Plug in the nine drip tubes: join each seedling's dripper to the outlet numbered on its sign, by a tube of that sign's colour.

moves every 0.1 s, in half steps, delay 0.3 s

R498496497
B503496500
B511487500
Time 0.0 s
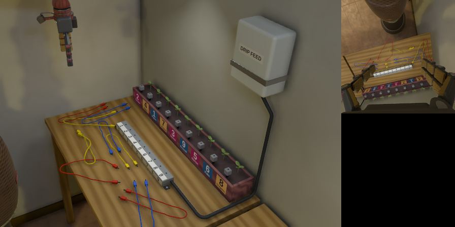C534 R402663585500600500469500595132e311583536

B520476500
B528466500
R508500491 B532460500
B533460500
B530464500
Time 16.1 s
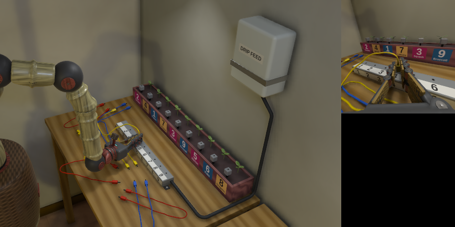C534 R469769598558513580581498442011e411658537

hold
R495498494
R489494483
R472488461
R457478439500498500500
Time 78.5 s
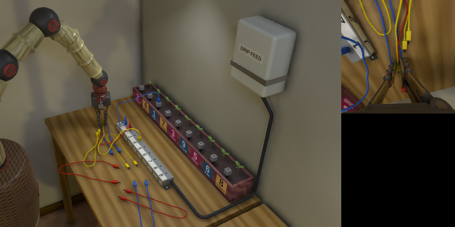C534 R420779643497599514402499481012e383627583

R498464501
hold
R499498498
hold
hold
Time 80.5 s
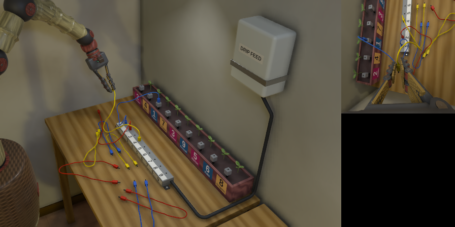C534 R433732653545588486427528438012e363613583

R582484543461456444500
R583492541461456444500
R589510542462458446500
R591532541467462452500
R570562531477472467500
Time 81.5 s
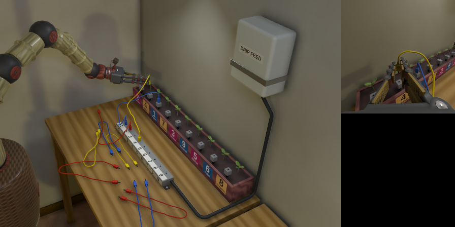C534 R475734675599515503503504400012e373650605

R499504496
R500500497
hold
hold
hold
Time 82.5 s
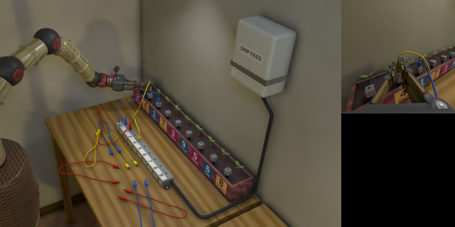C534 R475742675599514505505503400012e375656607

R498502497
R498506497498502501500
R499508496
R500504497
R500506497
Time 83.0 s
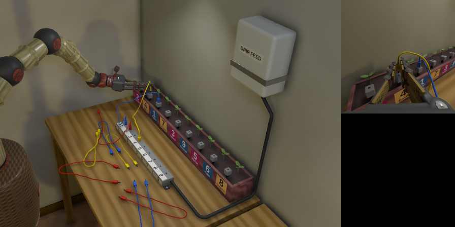C534 R475743675599514505505503400012e375656607

R499510498
R499516498
R500520497498498501500
R500520497
hold
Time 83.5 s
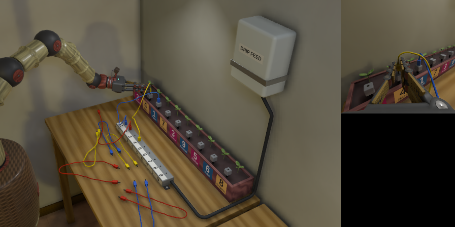C534 R475744675599513504503502400012e375659608

hold
R503508498
R503498498
R502494496
R502492496
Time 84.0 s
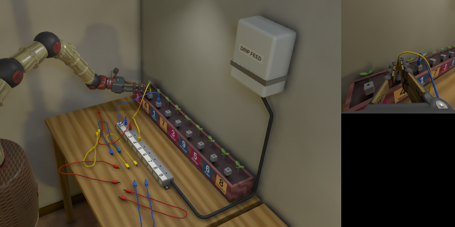C534 R475745675599512504504502400011e375660608

R502494496
R502498496
R502504496
R502510496
R503514498
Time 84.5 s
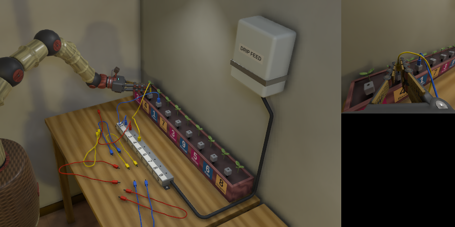C534 R475745675599514504504501400011e375658607

R503520498
hold
hold
hold
R505508496
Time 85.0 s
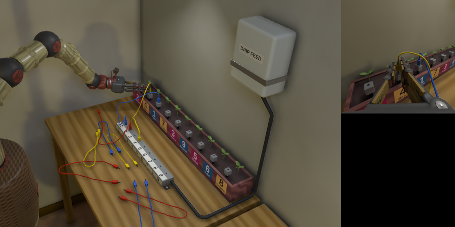C534 R475745675599512504504502400011e375660608

R505498496
R505494496
R502492496
R502494496
R502500496
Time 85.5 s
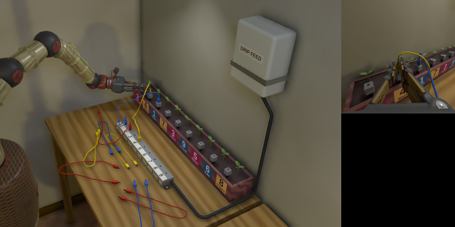C534 R475745675599514504504501400011e375659608

R502504496
R502510496
R503514498
R503520498
hold
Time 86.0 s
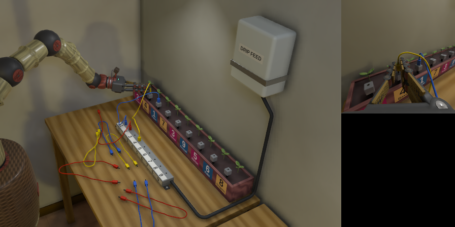C534 R475745675599514504504501400011e375658608

hold
R505508496
R505498496
R505494496
R502492496
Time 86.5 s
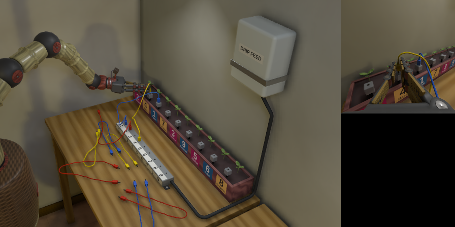C534 R475745675599512504504502400011e375660608

R502494496
R502500496
R502504496
R502510496
R503514498
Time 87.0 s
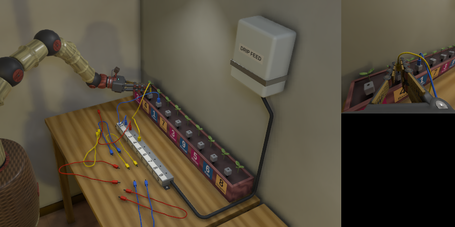C534 R475745675599515504504501400011e375658607

R503520498
hold
hold
R505508496
R505498496
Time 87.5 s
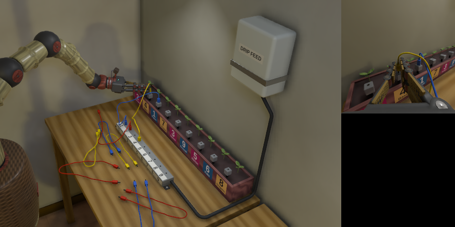C534 R475745675599512504504502400011e375660608

R505494496
R502492496
R502494496
R502500496
R502504496
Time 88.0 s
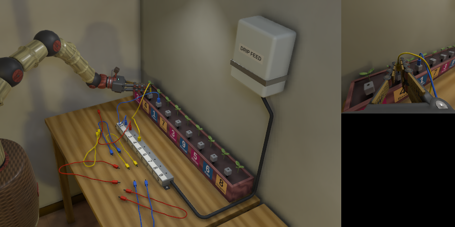C534 R475745675599515504504501400011e375658607

R502510496
R502516496
R503520498
hold
R503520498
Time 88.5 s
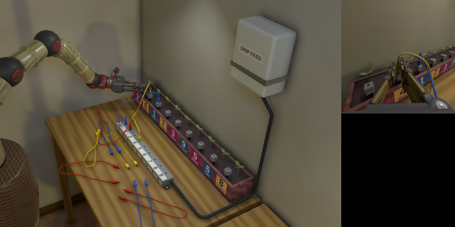C534 R475745675599513504504502400011e375659608

hold
hold
R505510496
R503500495
R503494495
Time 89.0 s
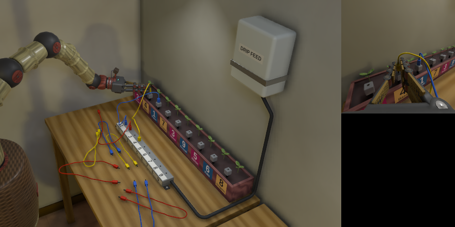C534 R475745675599512504503502400011e375661608

R502492493
R501494492
R499498493
R499504493
R501510494
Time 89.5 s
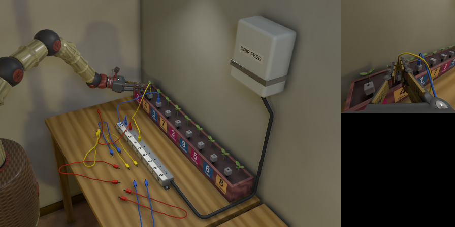C534 R475744675599514505504501400012e375658607

R501514494
R501520494
hold
hold
R501516494
